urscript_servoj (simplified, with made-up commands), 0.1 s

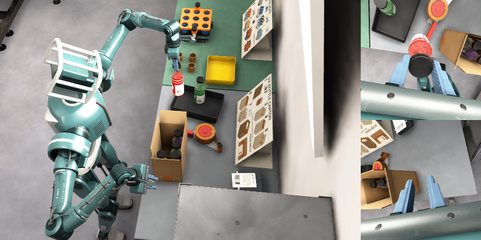R joints 72 84 -45 126 98 -79 49, 410 -295 1222, 48 30 -82, 0 -94 -35, 24. L joints 134 61 -107 97 116 -99 36, 432 312 1279, 10 -12 -99, -3 -99 12, 39. Torso joints 498. Base. Camera 631 -1033 2703, -8 58 -81, 99 11 -2
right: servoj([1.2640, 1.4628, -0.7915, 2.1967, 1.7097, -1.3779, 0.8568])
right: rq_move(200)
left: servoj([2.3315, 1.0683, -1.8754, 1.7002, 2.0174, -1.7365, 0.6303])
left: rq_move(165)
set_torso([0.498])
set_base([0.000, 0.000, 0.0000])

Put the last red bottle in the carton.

right: servoj([1.2637, 1.4633, -0.7918, 2.1960, 1.7103, -1.3778, 0.8557])
left: servoj([2.3799, 0.9695, -1.8440, 1.6819, 2.1077, -1.7397, 0.7274])
left: rq_move(188)
